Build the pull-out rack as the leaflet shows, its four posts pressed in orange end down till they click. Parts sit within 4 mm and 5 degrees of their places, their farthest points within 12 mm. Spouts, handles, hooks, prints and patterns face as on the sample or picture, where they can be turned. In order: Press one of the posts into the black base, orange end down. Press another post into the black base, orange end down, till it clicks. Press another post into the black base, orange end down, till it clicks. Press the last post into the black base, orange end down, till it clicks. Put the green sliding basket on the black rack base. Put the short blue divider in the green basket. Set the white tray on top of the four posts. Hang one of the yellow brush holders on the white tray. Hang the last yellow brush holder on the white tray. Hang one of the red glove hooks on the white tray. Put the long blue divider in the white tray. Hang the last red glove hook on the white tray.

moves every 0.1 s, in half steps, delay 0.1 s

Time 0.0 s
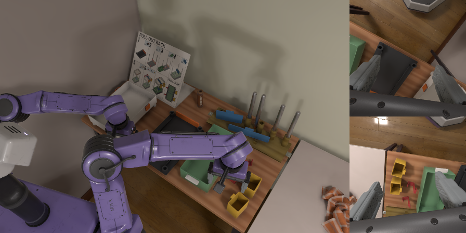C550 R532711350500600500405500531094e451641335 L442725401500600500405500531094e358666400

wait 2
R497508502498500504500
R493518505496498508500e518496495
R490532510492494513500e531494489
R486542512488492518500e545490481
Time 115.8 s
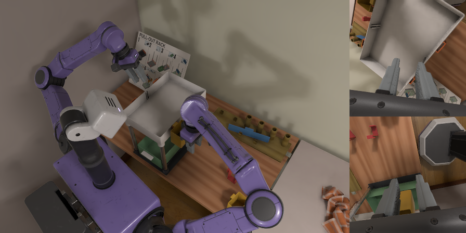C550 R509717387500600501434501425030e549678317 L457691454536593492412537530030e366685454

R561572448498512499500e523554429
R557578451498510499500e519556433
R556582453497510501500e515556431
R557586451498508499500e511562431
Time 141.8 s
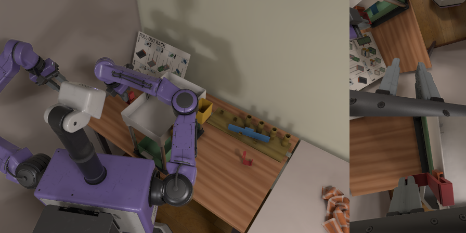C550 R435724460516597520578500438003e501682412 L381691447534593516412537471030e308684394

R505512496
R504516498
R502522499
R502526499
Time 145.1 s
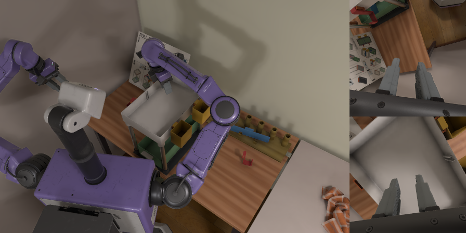C550 R485705454515599508545500411030e532672393 L381691447534593516412537471030e308685394

R637514507498508501500e562534459
R637514507500508500500e554534461
R637514507500510500500e549534463
R634516506500512500500e543536466
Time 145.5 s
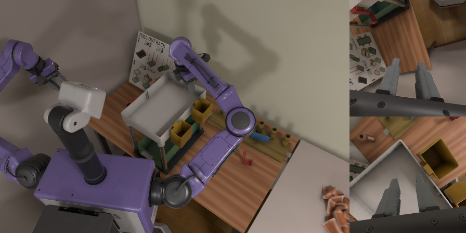C550 R509708455514599507540500408030e544678386 L381691447534593516412537471030e308685394

R629526505498514501500
R622538504499518503500
R612554502499522503500
R603570501500528504500
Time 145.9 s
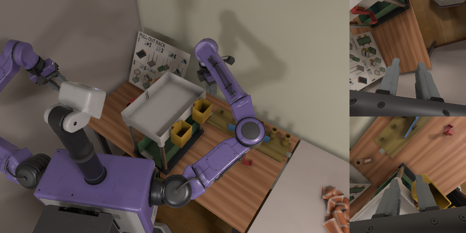C550 R531712456513599505532500405030e551684380 L381691447534593516412537471030e308684394

R593586500500532504500
R588598498501536506500e526554476
R582604496501540506500e523552478
R580608495502540508500e521552474
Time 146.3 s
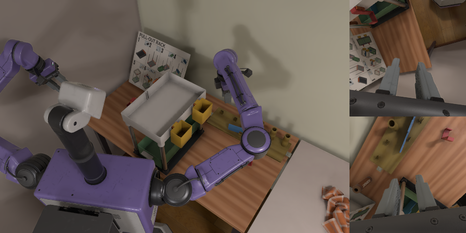C550 R548727456511599502513501401030e556691375 L381691447534593516412537471030e308684394

R578608496502542508500e515544481
R578610496502540508500
R579610498501542506500
R581610497501540506500
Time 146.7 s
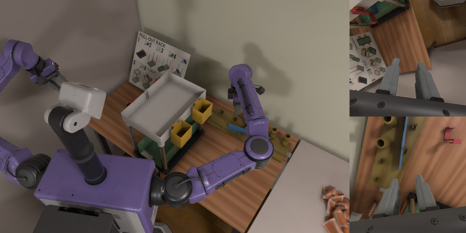C550 R561747456506600500488501401030e559700372 L381691447534593516412537471030e308685394

R576606497501540506500
R572600497501538506500
R559582498503532505500
R544560499502522504500
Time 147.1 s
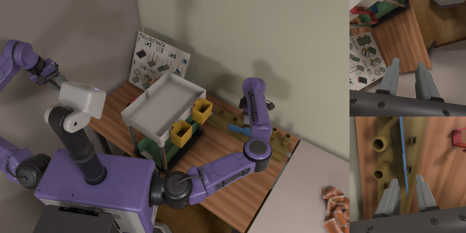C550 R575765455502600499464500407030e559705372 L382691447534593516412537471030e308685394

R526536499501512502500
R511516499500506500500
hold
hold
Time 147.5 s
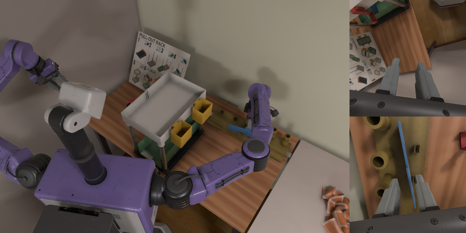C550 R579771455500600499457500410030e558708374 L381691447534593516412537471030e308685394

hold
hold
R500504500
R500512500
R499526498e499514498
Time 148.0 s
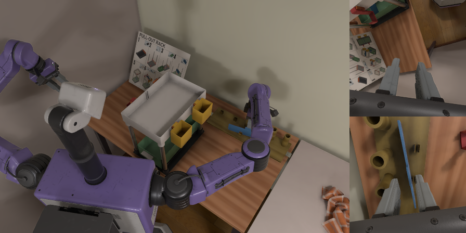C550 R579772455500600500457500410030e558708374 L381691447534593516412537471030e308685394

R499538498503500501500e501520497
R497548499
R497552499503502501500
R499550498500502500500
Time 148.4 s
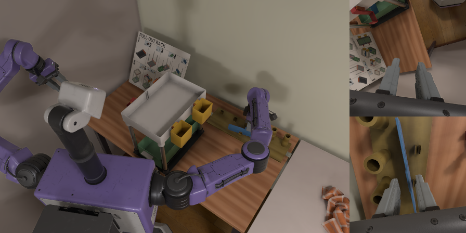C550 R579778455500600501457501410030e558710374 L382690447534593516412537471030e308684394

R500544500
R500532500
R500522500
hold
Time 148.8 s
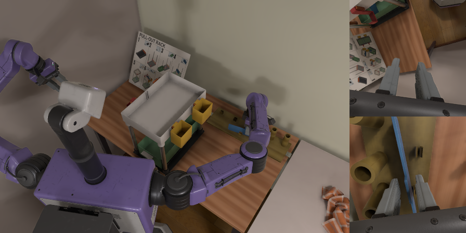C550 R579786455500600500456500410030e558713375 L381691447534593516412537471030e308684394

R500504500
hold
R500500500500500500470
hold
hold
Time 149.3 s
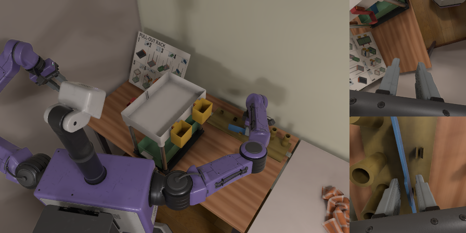C550 R579787455500600500456500410021e558713375 L381691447534593516412537471030e308684394

hold
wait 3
R500494500
R500486500
R500472500
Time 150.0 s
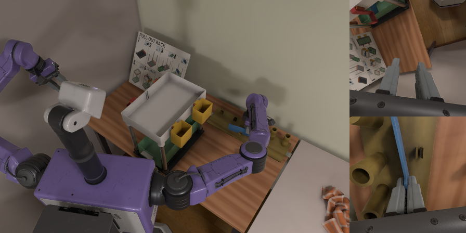C550 R579786455500600500456500410008e558713375 L381691447534593516412537471030e308684394

R500460500
R500452500
R499452498
R500462500
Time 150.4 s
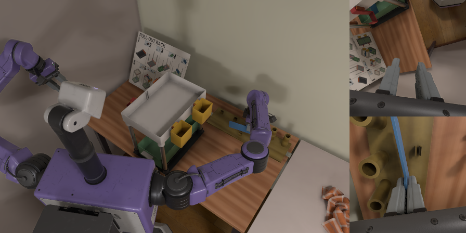C550 R579780455500600501456501410008e558711374 L381691447534593516412537471030e308684394

R500474500
hold
hold
hold
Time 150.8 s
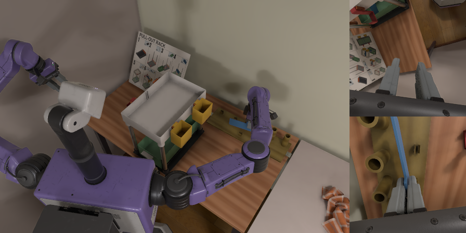C550 R579775455500600500456500410008e559709374 L381691447534593516412537471030e308684394

R492488502
R483472506500502500500
R468442511500504500500e501486497
R454418515500506500500e499482498
R442398519500506500500
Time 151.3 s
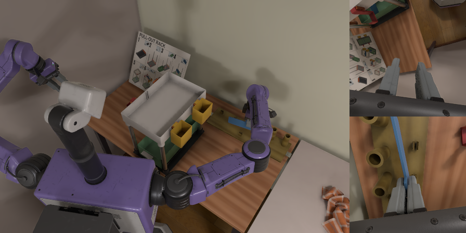C550 R577771455500600500455500411008e559708374 L382691447534593516412537471030e308684394

R436388520500506500500
R434386521500508500500
R434386521500508500500
R435386522500508500500
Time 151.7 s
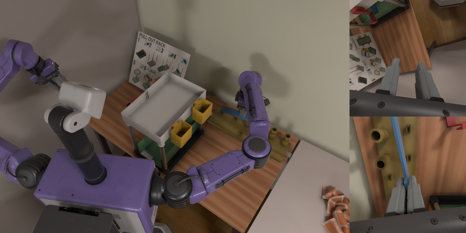C550 R566753459500600501452501412008e558702375 L382691447534593516412537471030e308684394

R435386522498508501500
R434388521498508501500e472454534
R434390519500508500500e470454534
R432398515500506500500
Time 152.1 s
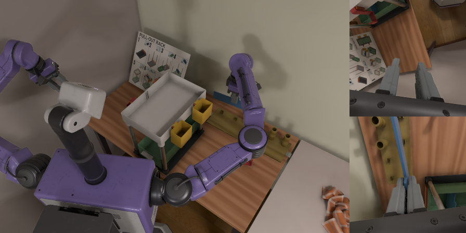C550 R555733462500600501447501415008e554693379 L382691447534593516412537471030e308684394

R430402512501506502500
R430410507501506502500
R428416503500508500500
R426426498500508500500
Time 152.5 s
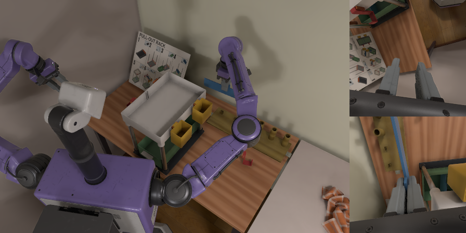C550 R543716465500600501444501417008e549685384 L381691447534593516412537471030e308685394

R421436494500506500500e473460509
R414448488500506500500e478466504
R408460484e479470503
R401472479500504500500e482472500
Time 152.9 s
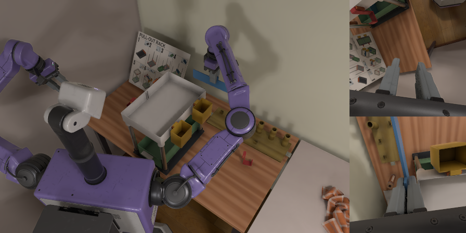C550 R530704464500600501440501420008e544677385 L381691447534593516412537471030e308684394

R394484473
R384496467
R378506463
R375512462e483484506
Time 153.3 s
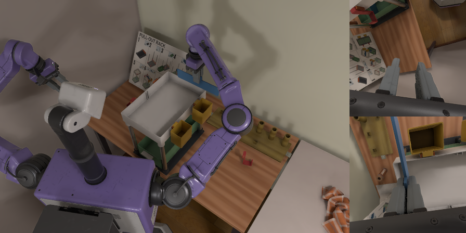C550 R514701461501600502439502421008e541672385 L381691447534593516412537471030e308685394

R375516462e479486512
R383516465e476488514
R395516466e474486515
R419516475
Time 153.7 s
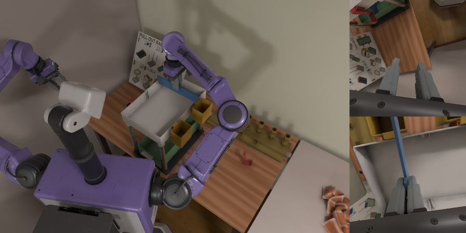C550 R490703453501600501439502421008e537669387 L381691447534593516412537471030e308684394

R442516481
R469518491
R487516495
R497512499
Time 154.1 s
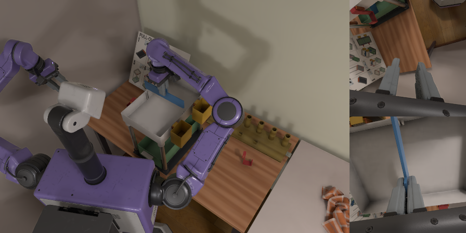C550 R478706449501600501439502421008e534668388 L381691447534593516412537471030e308684394

R503508501
hold
hold
hold
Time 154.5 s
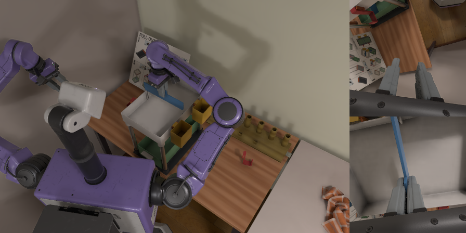C550 R478708450500600501439501421008e535669389 L381691447534593516412537471030e308684394

R502504499498502501500
R504508498
R504516498
R502522499
R501528497
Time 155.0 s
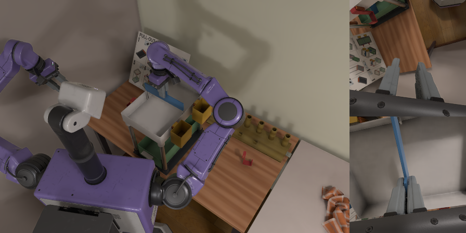C550 R479709449500600501438501421008e535669389 L381691447534593516412537471030e308684394

R502530499
R500534500e512522506
R500538500
R500542500
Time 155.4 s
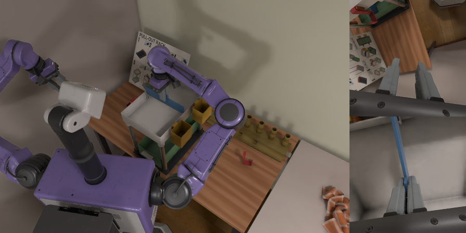C550 R479714449500600500438500421008e536671389 L381691447534593516412537471030e308684394

R500540500
R500532500
R499522498
hold
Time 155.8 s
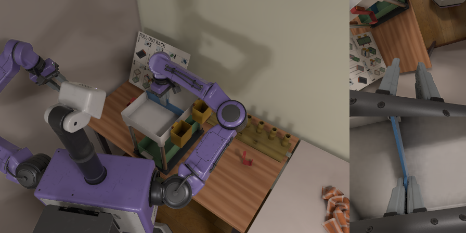C550 R479721449500600500438500421008e538675390 L381691447534593516412537471030e308685394

hold
hold
hold
R500504500498502501522
hold
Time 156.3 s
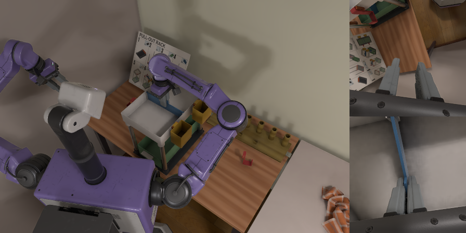C550 R479722449500600501438501421008e538675390 L381691447534593516412537471030e308685394

hold
hold
R500492500
R500484500
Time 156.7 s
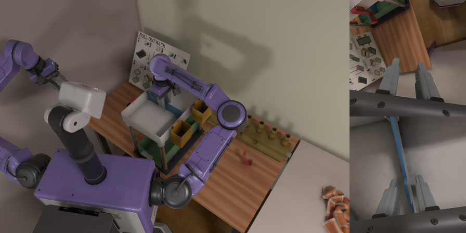C550 R479723449500600500438500422030e538676390 L381691447534593516412537471030e308685394

R502466499
R504446498
R513432494500502500494e495474485
R530432488499508498500e502476477
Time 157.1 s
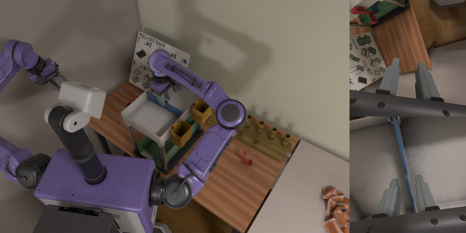C550 R479717449500600500438500422030e537673389 L381691447534593516412537471030e308685394

R557444479496516497500e518482464
R584460471496526495500e534486450
R607474464494532496500e546494438
R620484458493536495500e549500432
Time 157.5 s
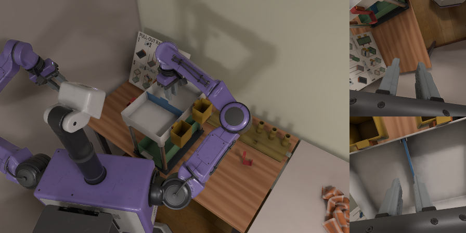C550 R489707446501600498430500429024e540669384 L381691447534593516412537471030e308685394

R623490456493538495500e548506430
R621496455493538495500e545510432
R618506459493538495500e541516438
R612516461491538495500e537522442
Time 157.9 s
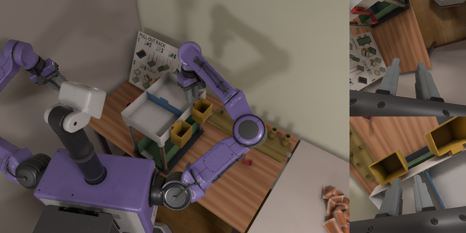C550 R510705438503600495416499446024e548670372 L381691447534593516412537471030e308684394

R605526465491536495500e534526450
R599536466491536495500e531530454
R592546469491534495500e530536461
R588554471492534497500
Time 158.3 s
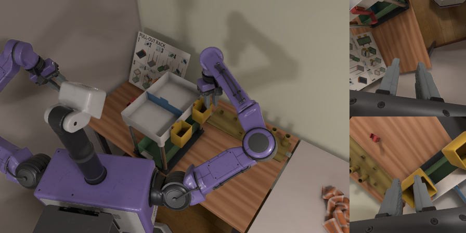C550 R526709433503599490407499463024e555675363 L381690447534593516412537471030e308684394

R583564473492532497500
R582572476492532497500
R578582478492532497500
R576588479493530499500
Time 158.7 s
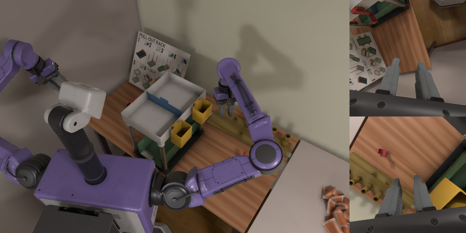C550 R541719428502599485402499482024e559682356 L381691447534593516412537471030e308685394

R575596481495530498500
R575602481495528498500
R574606484496528500500
R574606482494528501500
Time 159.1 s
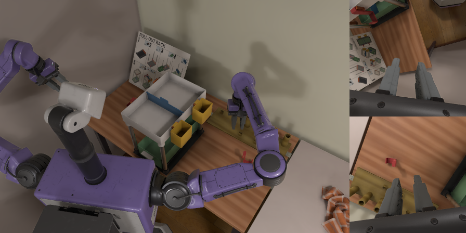C550 R556738424499598480400499503024e563691352 L381691447534593516412537471030e308685394

R573606485494528501500
R572606483493528499500e505536497
R570604484496526500500
R566596486496524500500
